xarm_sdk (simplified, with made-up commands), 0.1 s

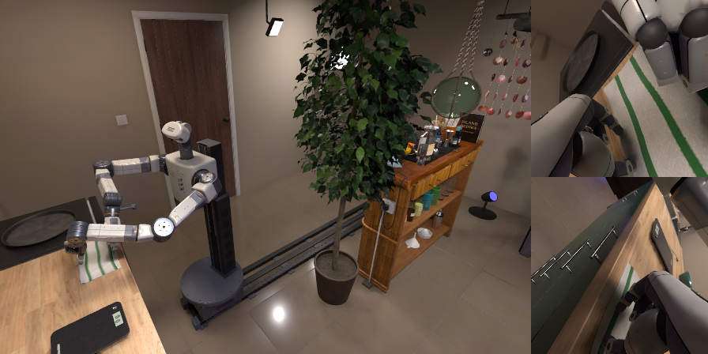R 554 64 937, 38 -7 -92, 19 98 0, 20, tips 15 22 124, 15 72 125, 6 44 74, -10 40 66, -21 39 59. L 687 38 937, 24 -5 -97, 19 98 0, 20, tips 15 -23 125, 15 -72 125, 6 -44 75, -10 -40 66, -21 -39 59. Base. Camera 833 1317 1801, -66 -61 -44, -67 75 -2
right.set_servo_cartesian([554.1, 63.8, 937.2, 179.7, 22.8, 168.7])
right.set_gripper_position(179)
right.move_thumb(14.8, 22.4, 124.2)
right.move_index(15.1, 71.5, 125.2)
right.move_middle(6.3, 43.7, 74.2)
right.move_ring(-9.9, 40.5, 65.6)
right.move_little(-21.1, 39.1, 59.4)
left.set_servo_cartesian([687.4, 37.7, 937.1, 179.9, 14.3, 168.8])
left.set_gripper_position(175)
left.move_thumb(14.8, -22.8, 124.7)
left.move_index(15.4, -71.5, 125.4)
left.move_middle(5.8, -43.7, 74.6)
left.move_ring(-9.7, -40.2, 66.2)
left.move_little(-21.0, -39.3, 59.4)
base.move(0.0, 0.0, 0.0)

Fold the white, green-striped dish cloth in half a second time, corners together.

right.set_servo_cartesian([555.7, 58.0, 926.2, 179.9, 22.5, 168.4])
right.set_gripper_position(176)
right.move_thumb(14.9, 22.2, 124.2)
right.move_index(14.9, 71.6, 125.2)
right.move_middle(6.1, 43.7, 73.8)
right.move_ring(-9.9, 40.5, 65.8)
right.move_little(-21.3, 39.1, 58.6)
left.set_servo_cartesian([689.0, 31.9, 927.1, 180.2, 14.2, 169.1])
left.move_thumb(14.9, -23.2, 124.7)
left.move_index(14.9, -71.5, 125.7)
left.move_middle(5.7, -43.8, 74.8)
left.move_ring(-9.7, -40.2, 66.0)
left.move_little(-21.4, -39.3, 58.7)
base.move(-0.1, 0.1, 0.0)
